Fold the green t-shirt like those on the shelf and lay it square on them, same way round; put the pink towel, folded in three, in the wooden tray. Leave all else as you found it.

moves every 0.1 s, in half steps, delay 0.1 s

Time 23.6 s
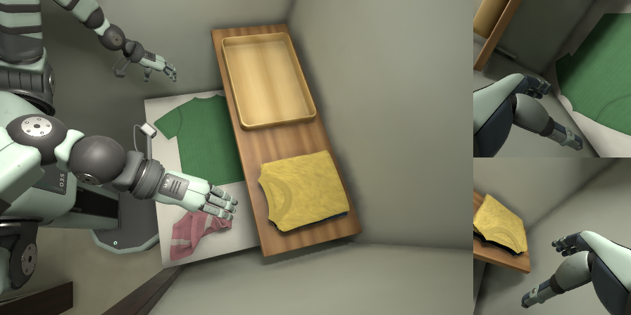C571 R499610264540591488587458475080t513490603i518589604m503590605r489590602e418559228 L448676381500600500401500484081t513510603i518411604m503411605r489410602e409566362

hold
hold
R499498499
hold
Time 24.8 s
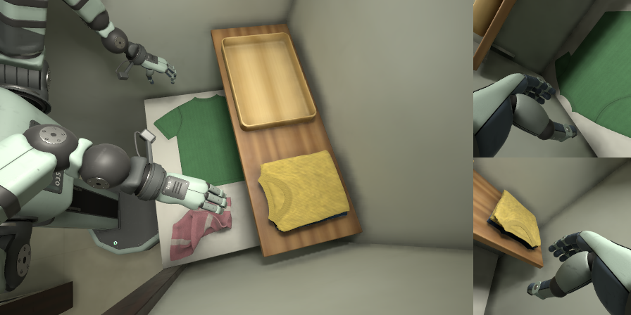C571 R496625268534594492592465482053t513506604i518572605m503572605r490573602e425557229 L450681381500600499401500483054t513494605i518428605m503428605r490427602e416567368

R482584514502488510500t500512500i500489500m500488500r500489500 L503532494501496499500t500488500i500511500m500512500r500511500
R484584515502488510500t500506500i500498500m500499500r500495500 L504532493t500494500i500502500m500501500r500505500
R484582515502488513500t500498500i500499500m500499500e550526513 L503532494500498500500t500502500i500501500m500501500
R483582517502488513500t500499500i500498500m500498500r500498500 L501534493500498500500t500501500i500502500m500502500r500502500
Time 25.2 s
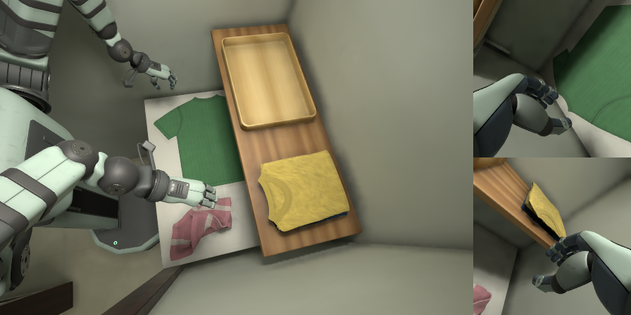C571 R493644272527596496596473490038t513515605i518565606m503566605r490564602e434561232 L451689380500600500402500481038t513485605i518435606m503434605r490436602e421574372

R483582517501486511500t500503500i500496500m500495500r500497500 L501534490t500497500i500504500m500505500r500503500
R483582517501486511500t501512498i500494499m500497499 L500534492501498501500t501488498i500506499m500503499
R483582517501488511500t500501500i500499500m500499500r500499500 L500534492t500499500i500501500m500501500r500501500
R483582517503488511500t500501500i500499500m500499500r500499500 L499534489500498500500t500499500i500501500m500501500r500501500
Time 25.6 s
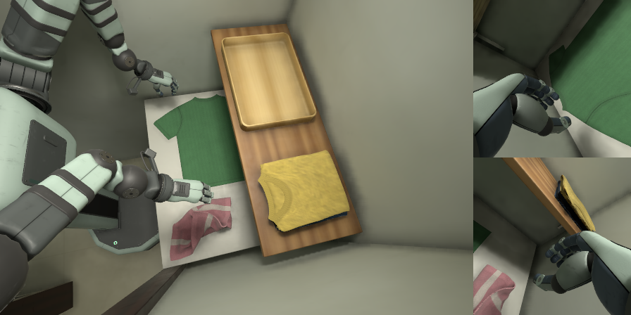C571 R489662276519598498598481500028t513520604i518560605m503561605r490561602e444568238 L452697378500600500402500480028t513480604i518440605m503439605r490439602e427581375

R481582518503488511500t500507499i500495499m500497500 L499534489500496500500t500493499i500505499m500503500
R481582518501488511500t500499500i500499500m500499500e550554526 L499536489t500501500i500501500m500501500
R481582518500490508500t500499500i500501500e548558527 L498536490t500501500i500499500
R481582518502490507500 L494536489
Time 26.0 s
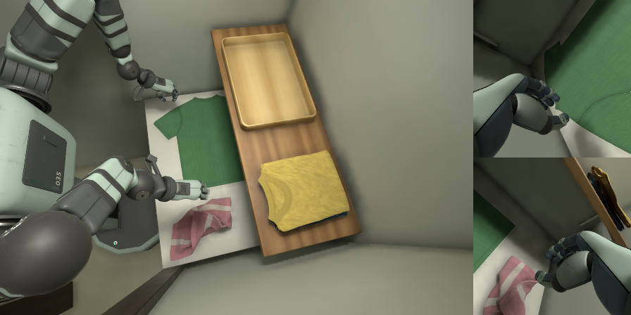C571 R485681280511599501599489508026t513520604i518558605m503560605r490561602e454579244 L452705376500600500402500478027t513480604i518442605m504440605r490440602e432590378

R481582521500492506500 L488536487
R480580522499494504500 L482536484
R479580521499494504500 L478538483
R479580521500494506500 L473538479
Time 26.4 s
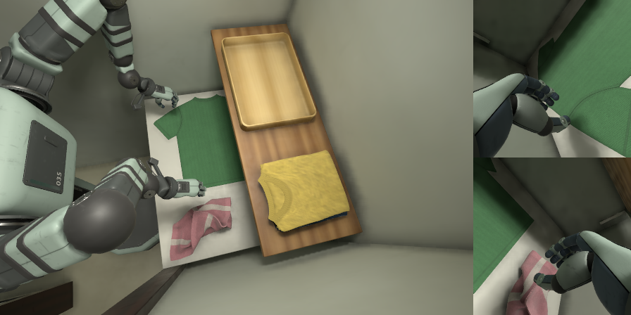C571 R481699286507600501599493514029t513518604i518560605m503560605r490561602e461593254 L449714373500600500402500478029t513481604i518440605m503440605r490440602e434600383

R480580522500492506500 L469538478
R480580522499492504500 L465538476
R480580522499494504500 L462540477
R503480497501502499500 L499500501
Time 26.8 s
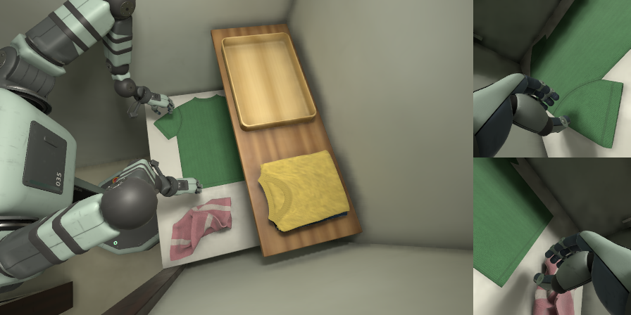C571 R477717291503600500598497519029t513518604i518560605m503560605r490561602e464609262 L445719370500600500402500478029t513482604i518440605m503440605r490440602e433609388

hold
R504472490
hold
hold
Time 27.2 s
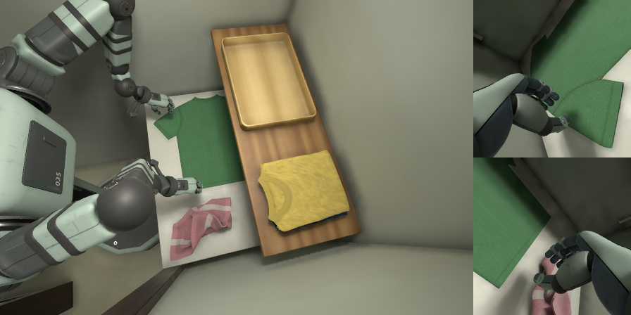C571 R479710289504600501598496517029t513518604i518560605m503560605r490561602e463603259 L445719370500600500402500478029t513482604i518440605m503440605r490440602e434609388

hold
R500498503 L499498501 B499499500
R502498507 L503498505 B497497500
R503498508 L505498510 B496496500
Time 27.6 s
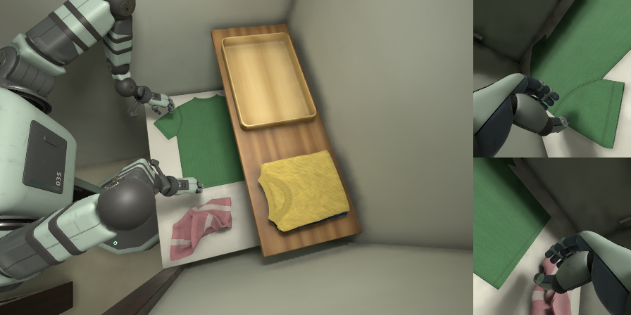C571 R479710289504600501598496517029t513518604i518560605m503560605r490561602e463603259 L445719371500600500402500478029t513482604i518440605m503440605r490440602e433609388

R506498508 L505498510 B494494500
R511498512 L509498514 B493492500
R514500518 L512498516 B491491500
R514500520 L512498519 B490491500
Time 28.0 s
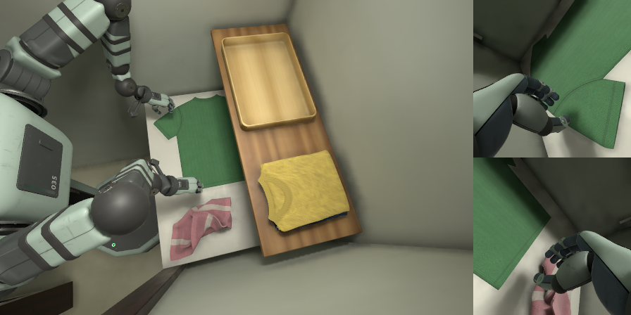C571 R479710289504600501598496517029t513518604i518560605m503560605r490561602e460603256 L445719371500600500402500478029t513482604i518440605m503440605r490440602e431606382

R514498523 L515498522 B490490500
R516498525 L516498525 B490489500
R517498523 L517498523 B489489500
R517498523 L517498523 B489489500
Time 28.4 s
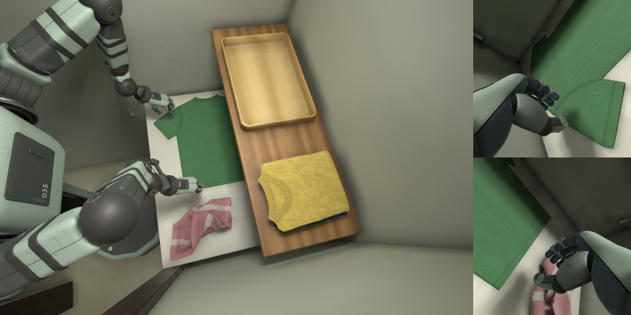C571 R479710290504600501598496517029t513518604i518560605m503560605r490561602e457604254 L445719371500600500402500478029t513482604i518440605m503440605r490440602e428605377

R515498522 L515498522 B490489500
R514500520 L514498520 B491490500
R514500518 L512498519 B491492500
R511498515 L511500515 B492493500
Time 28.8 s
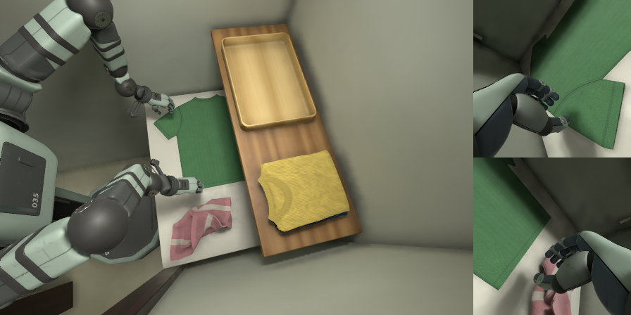C571 R479710289504600501599496517029t513518604i518560605m503560605r490561602e451605250 L445719371500600500402500478029t513482604i518440605m503440605r490440602e424603371

R506498514 L508500512 B494494500
R505498510 L505498510 B496495500
R504500504 L505498507 B497497500
R503500500
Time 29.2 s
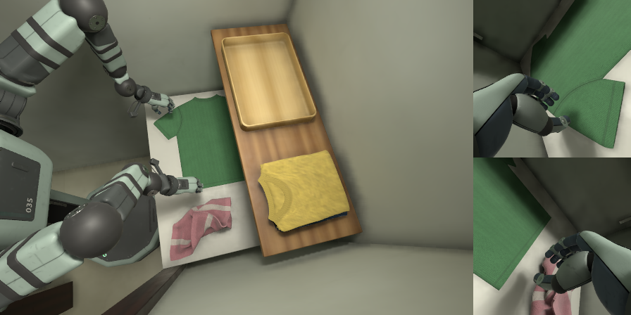C571 R479710290504600501598496517029t513518604i518560605m503560605r490561602e450606249 L445719371500600500402500478029t513482604i518440605m503440605r490440602e422603368

hold
hold
hold
hold
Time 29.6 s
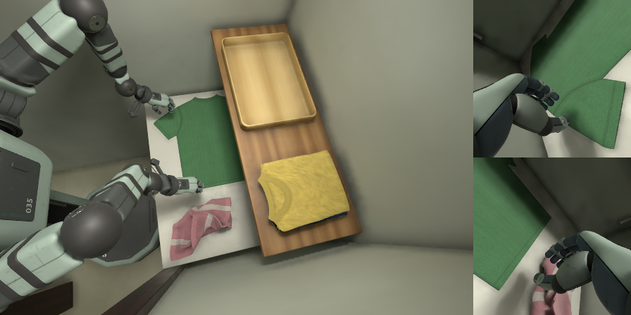C571 R479710290504600501598496517029t513518604i518560605m503560605r490561602e449606248 L445719371500600500402500478029t513482604i518440605m503440605r490440602e422603368

R496506499 L494502495
R493518502500498500500e510526495 L488508492
R491530508500496503500e515542492 L484514488
R489538509e515550492 L481520486
